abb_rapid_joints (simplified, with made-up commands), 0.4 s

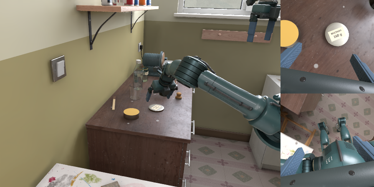R joints 162 -1 -110 61 -18 111 -118, 286 33 451, 0 0 -100, 0 -100 0, 110. L joints 123 38 -133 84 -76 46 -152, 627 249 110, 49 -10 -87, -20 -98 0, 110. Torso joints 306. Camera -192 896 560, 77 -50 -38, -54 -84 3
T_ROB_R: MoveAbsJ [161.9,-0.8,-110.4,60.9,-17.9,110.8,-117.9], v10, fine, tool0;
T_ROB_R: g_MoveTo 110.0;
T_ROB_L: MoveAbsJ [122.9,38.1,-133.2,84.3,-75.6,45.8,-151.7], v10, fine, tool0;
T_ROB_L: g_MoveTo 110.0;
Set_torso [306.4];

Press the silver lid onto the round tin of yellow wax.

T_ROB_R: MoveAbsJ [161.9,-0.8,-110.4,60.7,-17.9,110.9,-118.0], v10, fine, tool0;
T_ROB_L: MoveAbsJ [117.1,34.3,-128.5,78.2,-77.6,49.2,-148.7], v80, fine, tool0;
